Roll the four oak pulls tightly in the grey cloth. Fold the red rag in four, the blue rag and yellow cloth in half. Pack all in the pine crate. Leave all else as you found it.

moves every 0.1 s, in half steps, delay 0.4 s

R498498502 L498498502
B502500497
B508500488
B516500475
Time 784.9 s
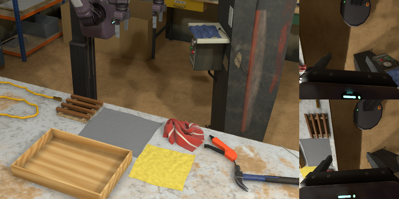C532 R469687720500600500531500595110e395623739 L518696782500600500531500595110e476617858

B524499462
B531498452
B537498443
L498500502 B542498435
B545497429
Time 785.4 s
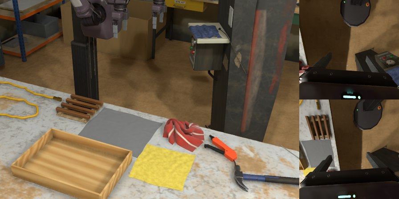C532 R467687716500600500536500593110e395623738 L519695776500600500536500593110e480617854

B547497426
B547497425
B547496425
B546496428
B542497434
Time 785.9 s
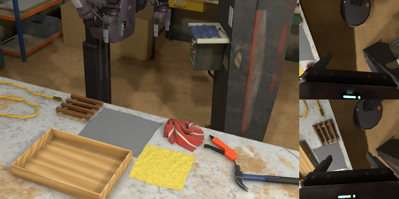C532 R458687698500600500557500582110e394623738 L523696744500600500558500582110e502617831

B538498440
B532499449
B526499459
B519499470
B511500482
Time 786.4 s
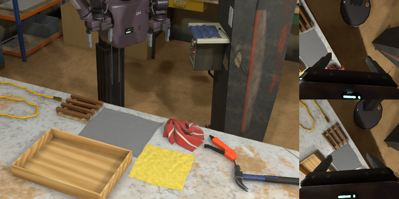C532 R443688681500600501577500563110e391623737 L517696708500600501577500563110e521617797

hold
hold
B500500500
B502501496
B505504488
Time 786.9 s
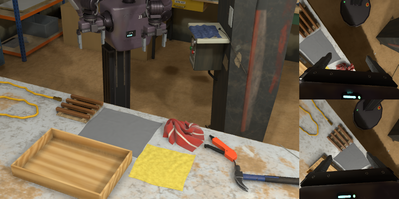C532 R434687676500600501584500554110e389623738 L512696693500600501585500553110e527617779

B510508479
B514511469
B518514460
B522516451
B526519444
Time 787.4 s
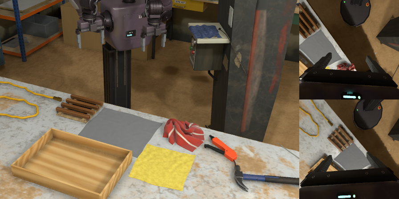C532 R433687677500600500586500551110e390623739 L511696691500600500586500551110e529617775

B528521437
B530523432
B533524427
B535525423
B536525421
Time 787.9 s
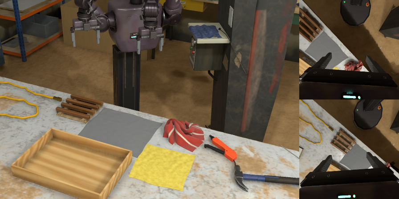C532 R426687679500600500593500536110e394623747 L505696680500600500593500535110e537617762

B536526421
B536526422
B535525423
B533524426
B531523430
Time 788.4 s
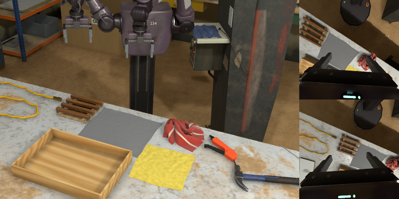C532 R415687687500600500600500504110e406623762 L490696663500600500600500504110e546617729

B529521436
B526519442
B522517450
B519514458
B515511467
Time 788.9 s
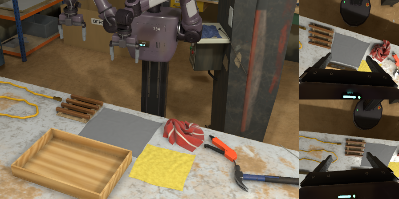C532 R407687696500600500597500477110e419623771 L473696652500600500597500477110e545617700

B510508476
B505505486
hold
hold
hold
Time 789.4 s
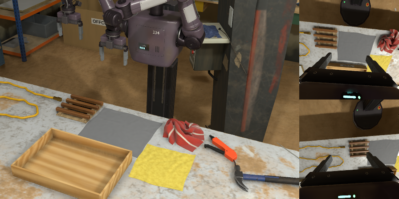C532 R404687701500600500593500463110e427623774 L463696648500600500593500462110e541617686

hold
hold
R504496500 L504498500
R504490502e498492498 L504490502e496494498
R502478504e498480498 L502478504e496480498
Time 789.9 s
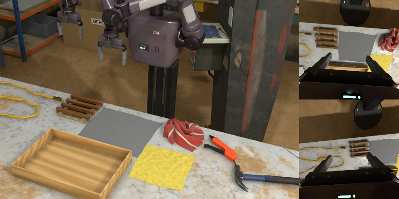C532 R404687702500600500592500462110e428623774 L462696649500600500592500462110e541617685

R502466504e498466496 L502466504e496468498
R502456502e499458494 L504456502e496462500
R504446500e505454491 L504446500e496460502
R504450500e503456494 L502450500e496462500
R504458502e500460496 L502458502e496462498
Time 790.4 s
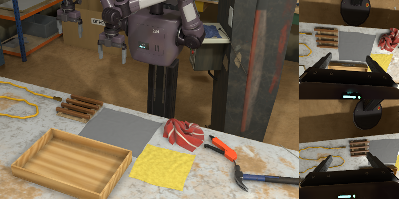C532 R404683702500600500592500462110e428619774 L462692649500600500592500462110e541613685

R502462502e498460496 L502462504e496462498
R502460502e498460496 L502460502e496462498
R504458502e498460496 L504458502e496462498
R504460502e496460496 L504462502e496462496
R504456502e498458496 L504458502e496460496
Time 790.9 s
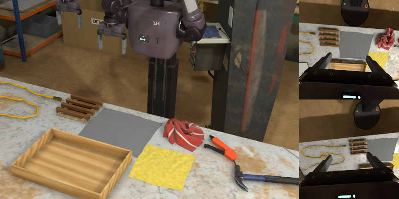C532 R404671702500600500592500462110e429609774 L462680649500600500592500462110e541604685

R504458502e498458496 L504458502e496460496
R504458502e498458496 L504458502e496460498
R502456502e498458496 L504458502e496460498
R502458502e498458496 L502458502e496460498
R504460502e496460496 L502460502e494462497
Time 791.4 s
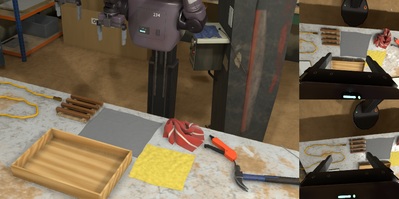C532 R404660702500600500592500462110e429598774 L462669649500600500592500462110e541593685

R504466502e492464499 L504468502e493462495
R504478502e490472499 L504478502e495470494
R502490502
hold
hold
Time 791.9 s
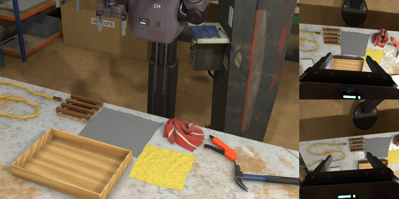C532 R404649702500600500592500462110e429586774 L462658649500600500592500462110e541581685

hold
L504496502
hold
hold
R500502500498496500500
R498506498498490500500
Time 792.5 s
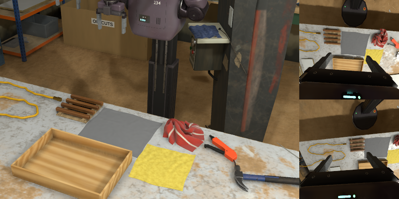C532 R404647702500600500592500462110e428583774 L462656649500600500592500462110e541577685

R494508497498486500500
R491512493496482500500e477512497
R487516489494476501500e470518499
R484520488494472501500e470520499
R482524486492468503500e468522500
R482528482490464503500e464528500
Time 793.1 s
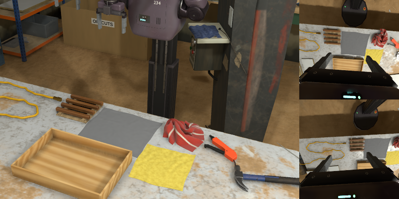C532 R402649702500600499595499468110e427584775 L462656649500600500592500462110e541577685

R481532478490460503500e460532501
R481536476488456503500e458536499
R481538472487452506500e456542501
R480544468485450508500e456548499
R482548464483448510500e456552499
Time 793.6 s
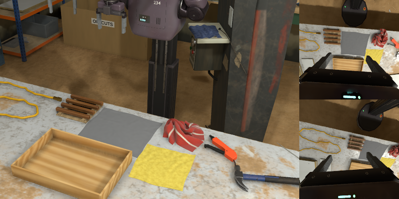C532 R397655697501600492600499496110e418590776 L462656649500600500592500462110e541577685

R485550459481448510500e453558497
R489552457481446512500e455564497
R491554453480444514500e457570495
R494554448476444517500e461574494
R500556446476446519500e463580494
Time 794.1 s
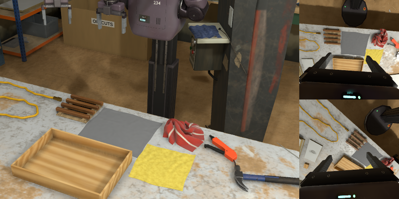C532 R390669687502598478589509545110e404606776 L462656649500600500592500462110e541577685

R504558443474448523500e467590490
R507556441473448525500e473594491
R513554440473450527500e479596490
R517554442475452529500e488596487
R523552441475456531500e492598483
